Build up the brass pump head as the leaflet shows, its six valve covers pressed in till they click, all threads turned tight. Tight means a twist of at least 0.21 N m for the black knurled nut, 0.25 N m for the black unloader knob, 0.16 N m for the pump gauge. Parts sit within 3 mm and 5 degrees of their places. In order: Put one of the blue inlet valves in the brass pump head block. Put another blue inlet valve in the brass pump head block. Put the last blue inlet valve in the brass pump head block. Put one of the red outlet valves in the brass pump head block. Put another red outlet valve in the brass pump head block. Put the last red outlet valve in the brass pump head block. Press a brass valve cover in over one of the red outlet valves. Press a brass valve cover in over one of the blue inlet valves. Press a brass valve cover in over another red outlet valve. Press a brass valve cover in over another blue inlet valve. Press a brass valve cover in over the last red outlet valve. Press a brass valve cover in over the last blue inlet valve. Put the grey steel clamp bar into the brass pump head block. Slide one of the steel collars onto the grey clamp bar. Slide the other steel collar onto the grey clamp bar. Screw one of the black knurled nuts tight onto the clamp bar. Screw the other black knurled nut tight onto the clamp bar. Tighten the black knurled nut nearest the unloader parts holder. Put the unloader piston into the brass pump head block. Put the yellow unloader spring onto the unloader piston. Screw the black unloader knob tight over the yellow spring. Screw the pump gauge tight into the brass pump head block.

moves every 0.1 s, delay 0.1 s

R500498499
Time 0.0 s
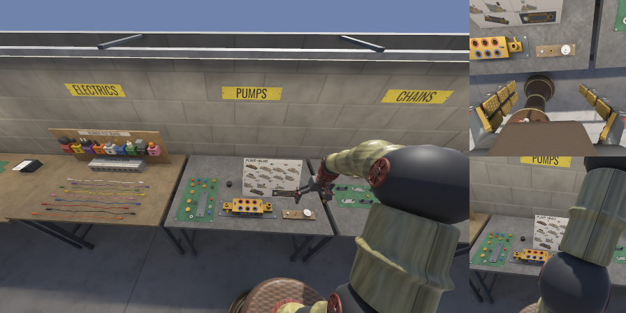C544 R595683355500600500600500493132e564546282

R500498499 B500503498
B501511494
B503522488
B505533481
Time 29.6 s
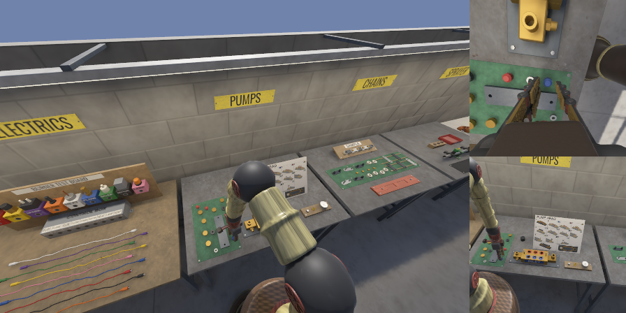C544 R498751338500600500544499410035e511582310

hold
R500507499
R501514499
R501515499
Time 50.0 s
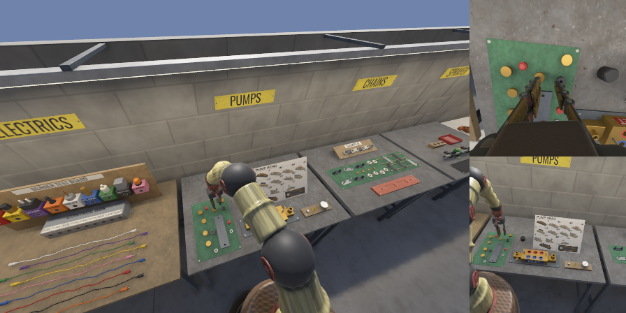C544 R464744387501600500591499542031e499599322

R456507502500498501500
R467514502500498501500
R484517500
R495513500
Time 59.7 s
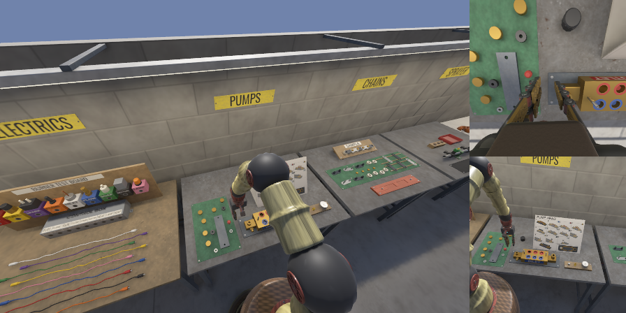C544 R499741364502600500595499531031e517581315

R466524493500503502500
R483522495
R495516498
R501508498
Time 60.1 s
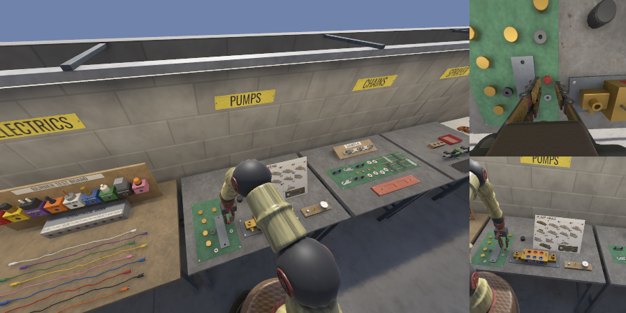C544 R490750363501600499596500528031e511588317

hold
hold
hold
hold
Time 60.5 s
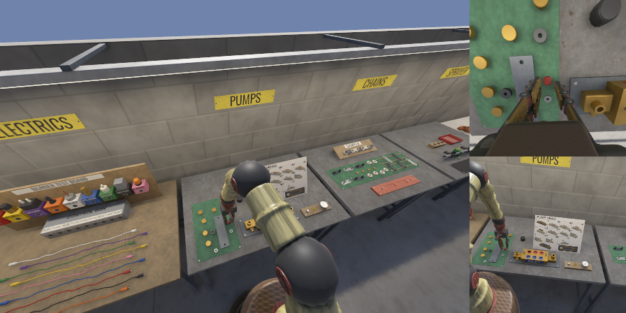C544 R490751363500600500596500528031e510589318

R501507501
R500514501
R501516500
R500509499501500500500
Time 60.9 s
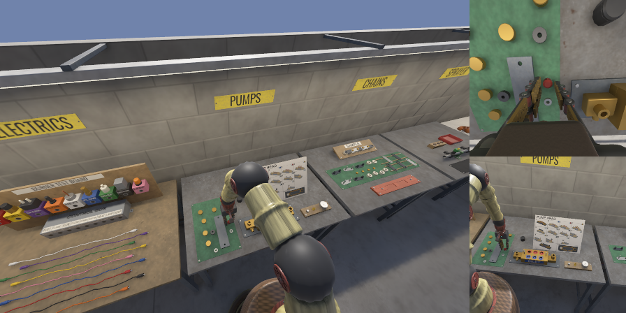C544 R490756363500600499596500528031e510593320

R501503499
hold
R501498499
R501498499500500500487
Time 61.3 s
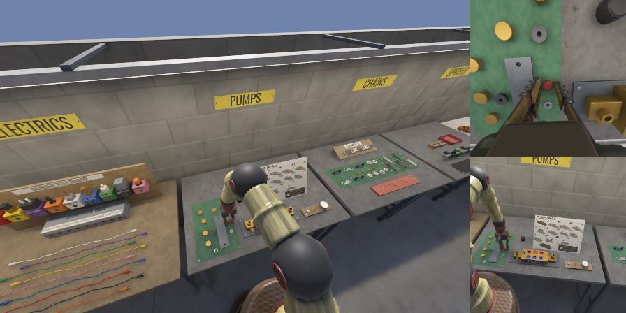C544 R490757363500600500596500528031e509594320

hold
hold
hold
hold
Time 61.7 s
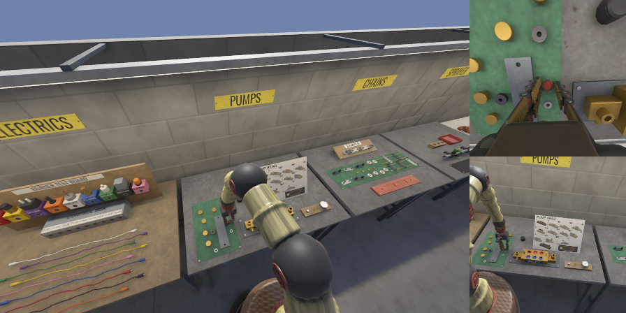C544 R490757363500600500596500528029e509594320

hold
hold
hold
R501498499500500500495
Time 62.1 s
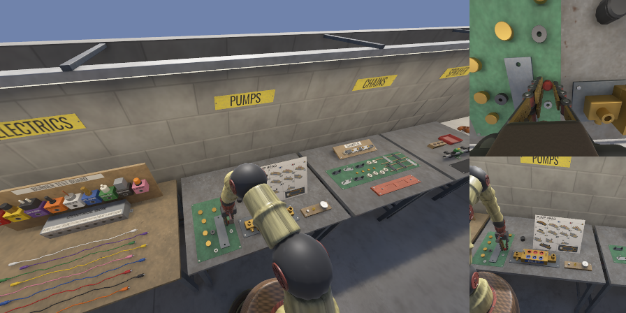C544 R490757363500600500596500528022e509594320

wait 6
R503491499
R508484499500501500500
R521476502500502500500
R535472503500503500500
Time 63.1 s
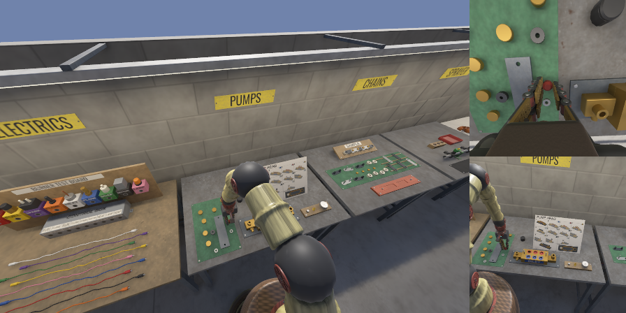C544 R494752363500600500596500527022e513590318

R543470505500504500500
R546470505500504500500
R546471505500504500500
R546471506500504499500
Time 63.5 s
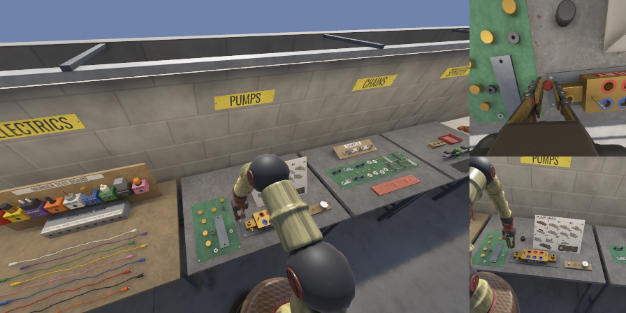C544 R510741366499600501598501522022e525580316

R546472506499504499500
R546472506499504499500
R547472505500504499500
R547475505500504499500
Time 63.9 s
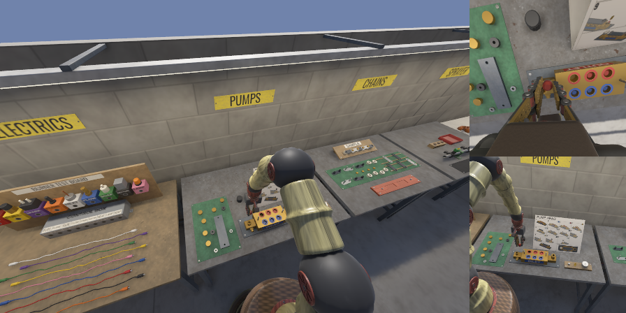C544 R529730368499600500599501516022e537572312

R544491504500504499500
R537510505500504500500
R523528502
R509534501500501499500
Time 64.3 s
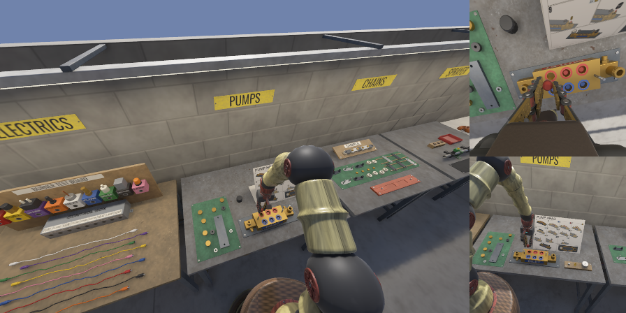C544 R543732371499600500599501511022e544574315

R501529499
R499518498
R500506498
hold
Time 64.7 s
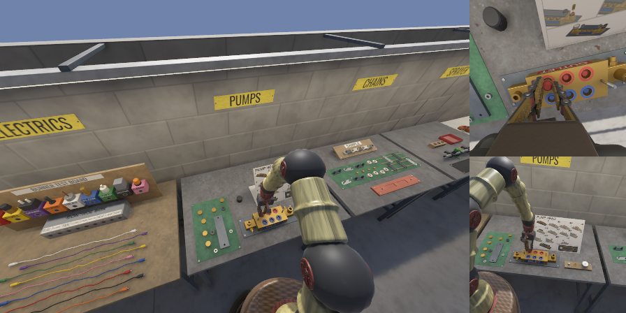C544 R543741370500600500599500511022e544580319

hold
hold
hold
hold
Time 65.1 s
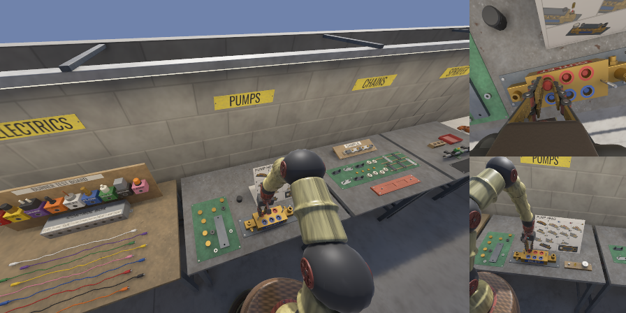C544 R543741370500600500599500511022e544580319

hold
R501499499
R501501499
R501503499
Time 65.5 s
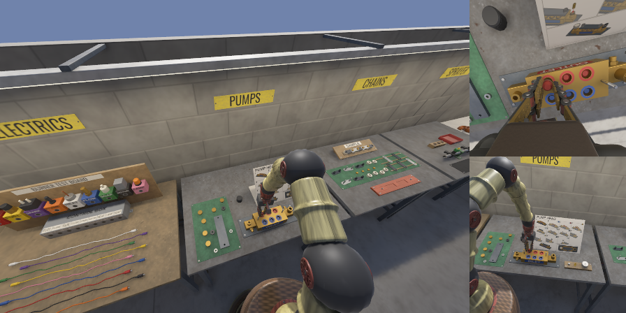C544 R543742370500600500599500511022e544581319

R501504499
R501504499
R501504499
R501505499
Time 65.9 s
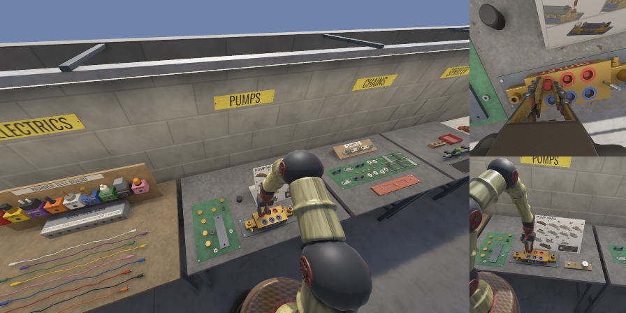C544 R543744370500600500599500511022e544582320

R501504499
R501502499
hold
hold
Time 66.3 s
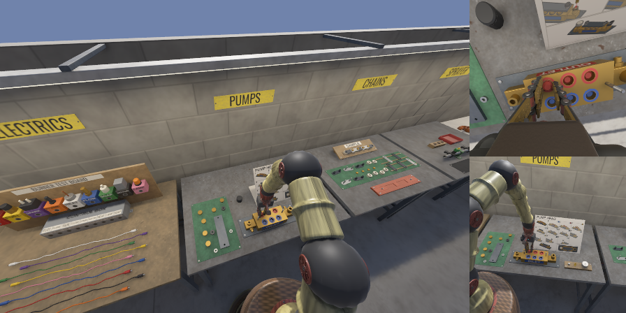C544 R543746370500600500599500511022e544583321

hold
R501498498500500500510
R501498499500500500509
hold
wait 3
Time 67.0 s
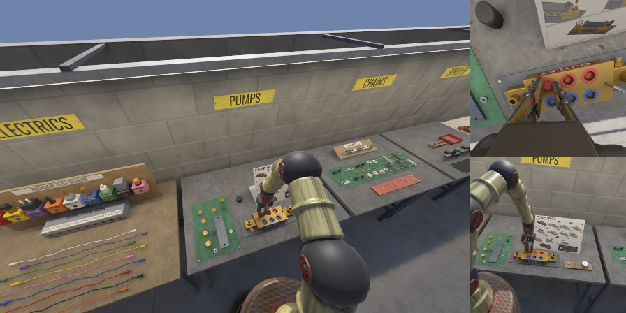C544 R543746370500600500599500511026e544583321

hold
hold
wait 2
R497493500500500500513
R491489503500499500500
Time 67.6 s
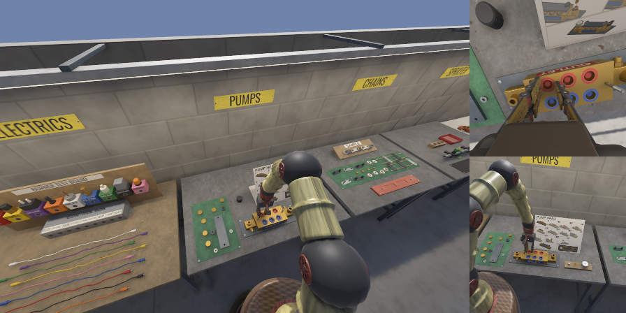C544 R543745370500600500599500511031e544583321

R476489511500498500500
R462494517500497500500
R452498522500497500500
R450500523500497501500
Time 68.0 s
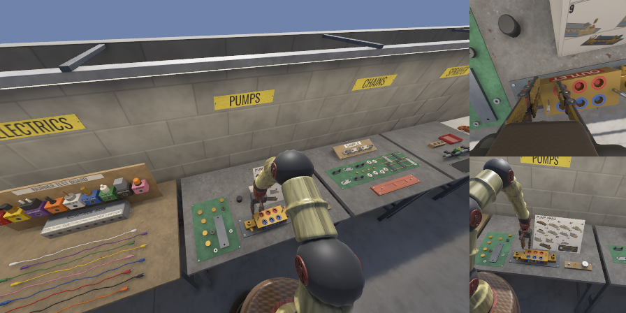C544 R529743377501600500599499515043e535584322

R450500523500496501500
R451500522500496501500
R451499522501496501500
R451500522501496501500
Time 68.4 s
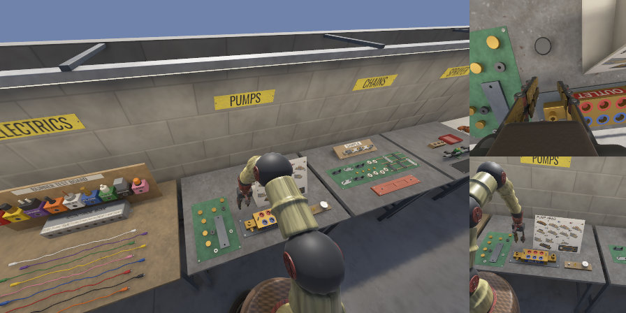C544 R509743387501600499598500520044e524590325

R451500523501496501500
R451501523501497501500
R451500523501497501500
R452502522500497501500
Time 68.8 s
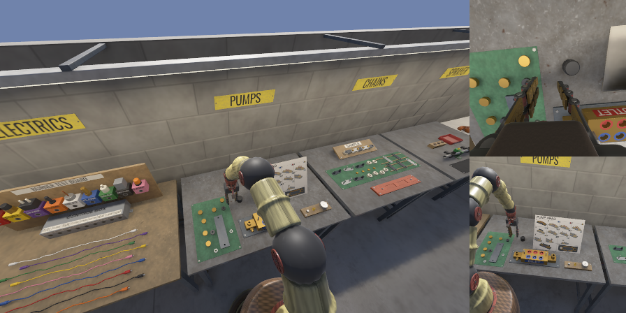C544 R489744397500600500597500525044e514598328

R460509518500497501500
R470516513501497500500
R485517506
R495513502
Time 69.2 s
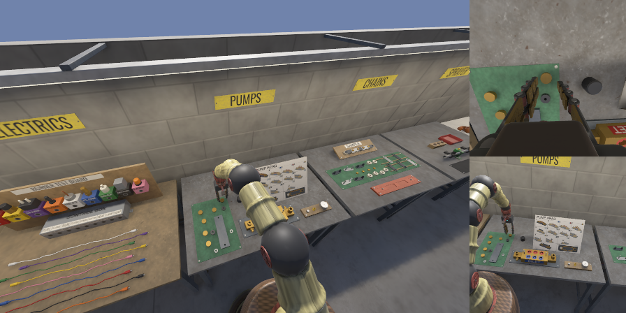C544 R476750403501600499596499528044e507609331

hold
hold
R502498499500500501500
hold
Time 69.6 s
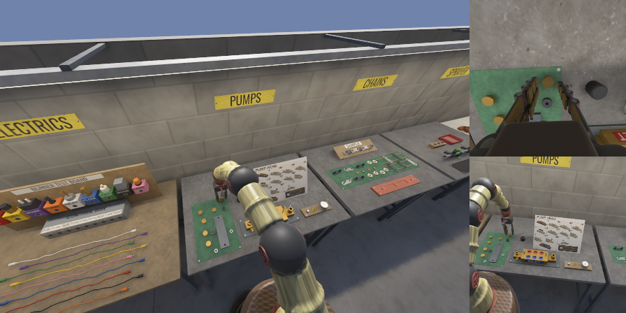C544 R476752403500600500596500528044e506611332

hold
hold
R501505499
R501512500
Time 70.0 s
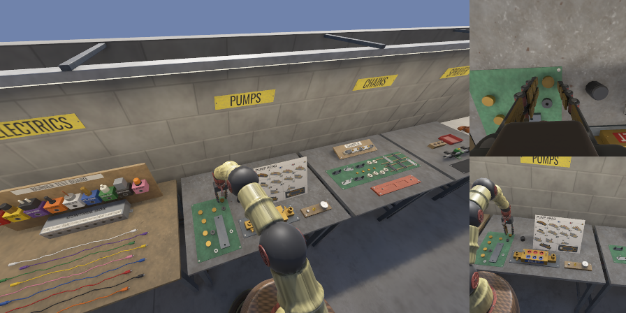C544 R476753404500600500596500528044e507611332

R501513499
R501508500
hold
hold
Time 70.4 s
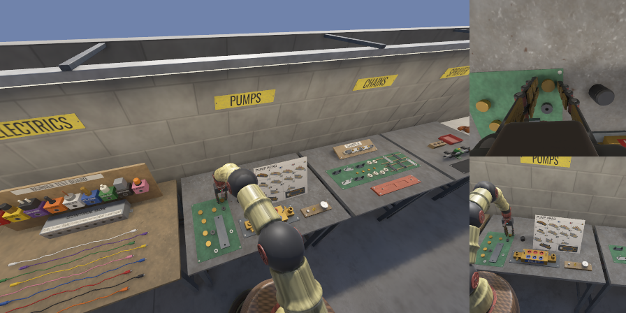C544 R476758403500600499596500528044e506615333

hold
R501498499501500500460
R501498499500500500460
R500498499500500500460
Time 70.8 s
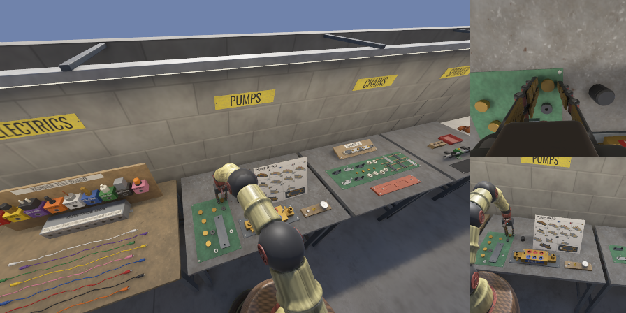C544 R476758404500600500596500528044e506615333

hold
hold
hold
hold
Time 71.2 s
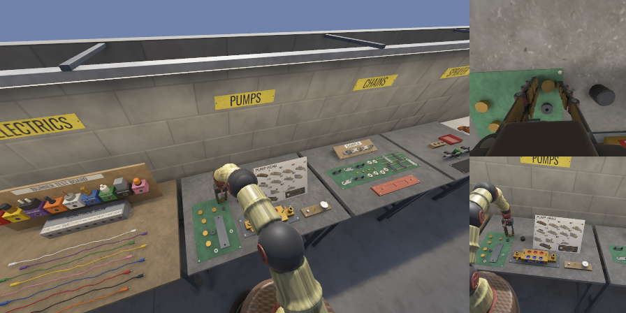C544 R476758404500600500596500528044e506615333

hold
R501498499500500500460
hold
hold
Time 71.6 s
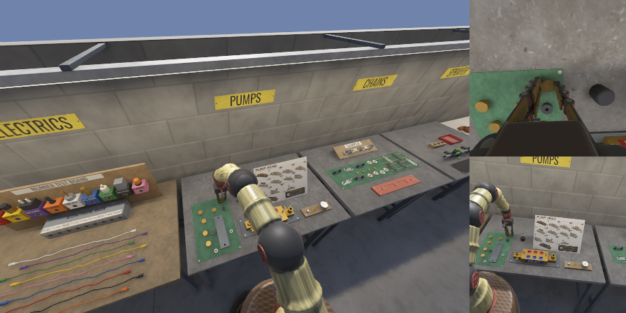C544 R476758404500600500596500528031e506615333

hold
hold
hold
hold
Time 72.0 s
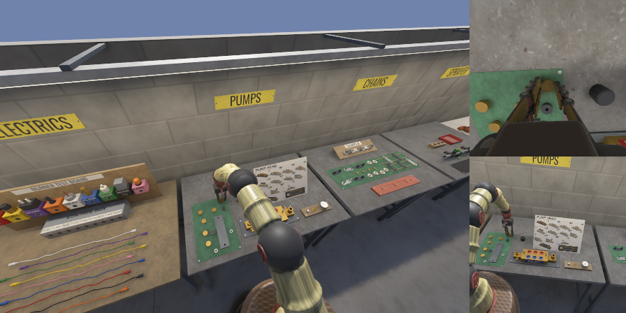C544 R476758404500600500596500528030e506615333

hold
R508495497
R517492494
R531485491
R542480487
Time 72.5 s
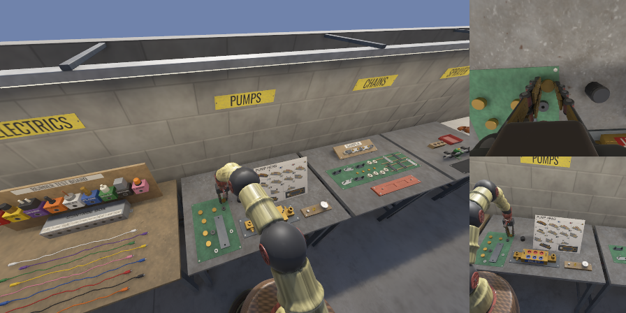C544 R483755402500600500596500528030e510610332

R549477486
R551478485
R551478486
R550479486
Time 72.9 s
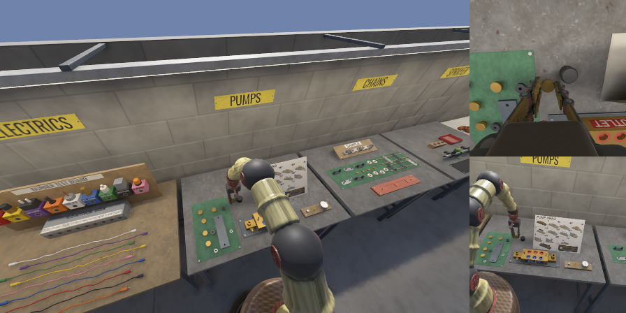C544 R502747396500600500596500528030e521598330

R550478486
R551478485
R551479486
R552481485
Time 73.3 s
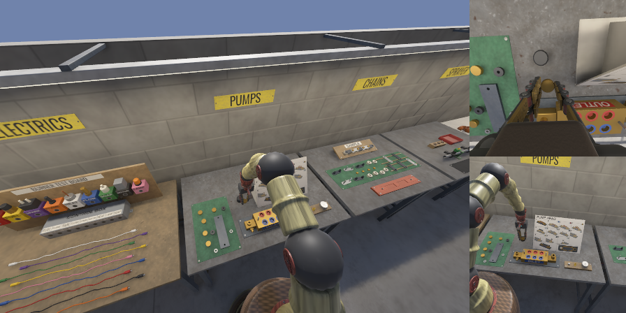C544 R522739391500600501596500528030e532587325

R553485484
R553488484
R553492484
R554495484
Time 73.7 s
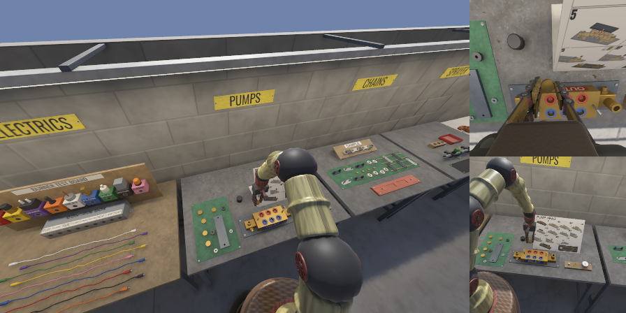C544 R542735385500600500596500528030e544581322

R554498483
R552500483
R544507486
R534514489
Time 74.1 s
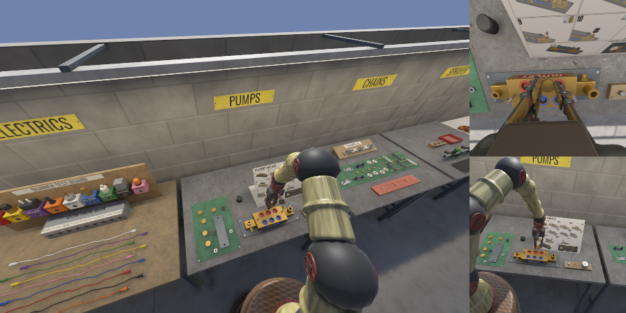C544 R562735379499600500596500528030e555579319

R519517493
R507513498
R500507499
R499502499500500500500
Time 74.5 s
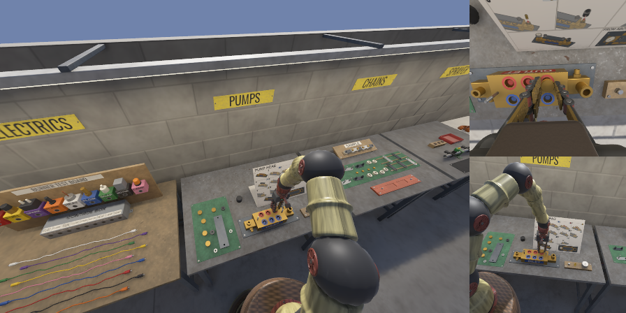C544 R567742377500600500596500528030e558584321

hold
hold
hold
R500499499
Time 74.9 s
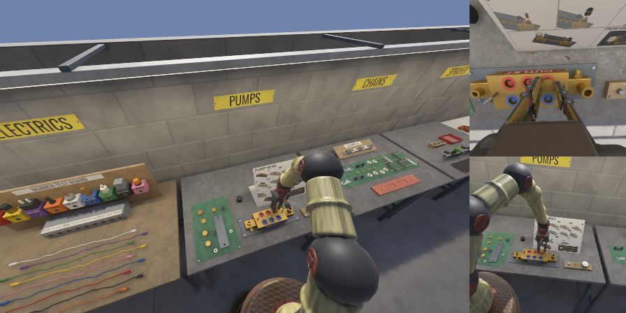C544 R567742377500600500596500528030e558584322

R500501499
R500504499
R500506499
R500508499
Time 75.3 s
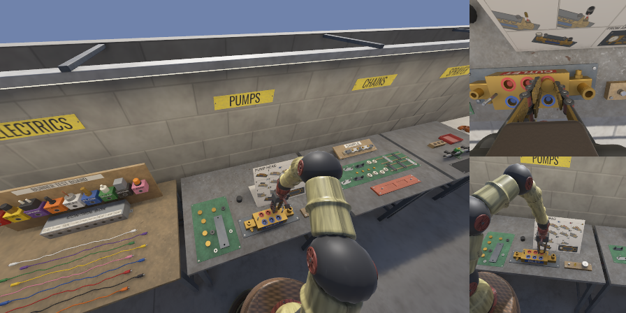C544 R567744377500600500596500528030e559585322

R500510498
R500511498
R500512497
hold
